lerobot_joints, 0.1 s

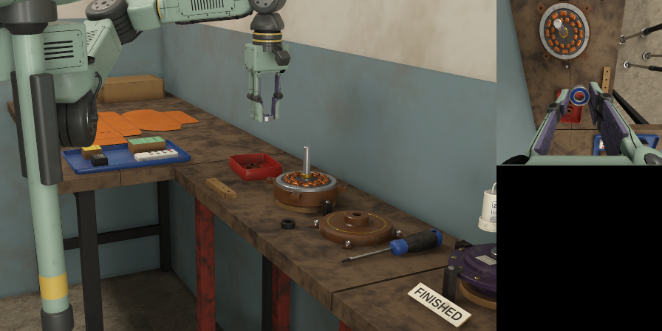R joints -44 113 76 104 64 97 47, 668 -104 981, 0 1 -100, -93 36 0, 33. Torso joints 603. Base. Camera -400 -1068 1282, 69 66 -28, 69 -72 0
{"j1.pos": -43.7, "j2.pos": 113.0, "j3.pos": 76.4, "j4.pos": 104.0, "j5.pos": 64.3, "j6.pos": 97.0, "j7.pos": 46.5, "grip.pos": 27, "t1.pos": 603.1, "forward.pos": 0.0, "left.pos": 0.0, "turn_left.pos": 0.0}

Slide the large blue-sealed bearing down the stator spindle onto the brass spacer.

{"j1.pos": -36.2, "j2.pos": 113.0, "j3.pos": 77.6, "j4.pos": 101.5, "j5.pos": 64.9, "j6.pos": 96.7, "j7.pos": 41.8, "grip.pos": 0, "t1.pos": 603.9, "forward.pos": 0.0, "left.pos": 0.0, "turn_left.pos": 0.0}
